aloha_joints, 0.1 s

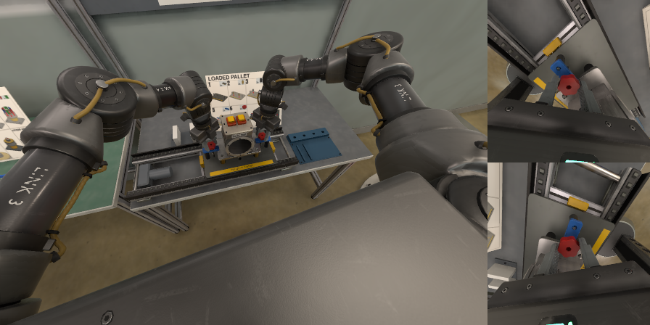R joints 91 34 -110 87 -67 4 28, 565 -274 176, 0 7 -100, -90 -44 -3, 39. L joints 93 -15 -127 52 -58 27 16, 590 -39 176, -3 -5 -100, 54 -84 3, 39. Torso joints 837. Base. Camera 118 -25 739, 51 -18 -84, -34 -94 0
[1.632, -0.263, -2.213, 0.911, -1.007, 0.474, 0.287, 0.35, 1.593, 0.587, -1.928, 1.524, -1.169, 0.070, 0.487, 0.35, 0.837, 0.000, 0.000, 0.000]

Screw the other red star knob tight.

[1.633, -0.233, -2.196, 0.971, -0.975, 0.420, -0.165, 0.27, 1.544, 0.594, -1.850, 1.506, -1.219, 0.033, 0.986, 0.27, 0.841, 0.000, 0.000, 0.001]
